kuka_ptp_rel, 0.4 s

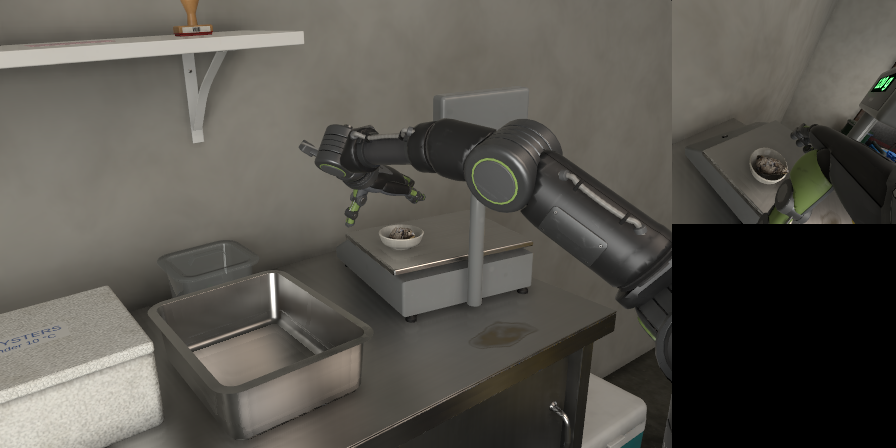R joints 132 17 -34 51 -38 -74 115, 467 -576 211, 12 -37 -92, -68 -70 19, 83, tips 16 -17 107, 25 115 100, 6 117 105, -11 115 103, -33 111 80. Torso joints 771. Camera 330 488 564, 19 -92 -34, -98 -19 -4

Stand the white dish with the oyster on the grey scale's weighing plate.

END
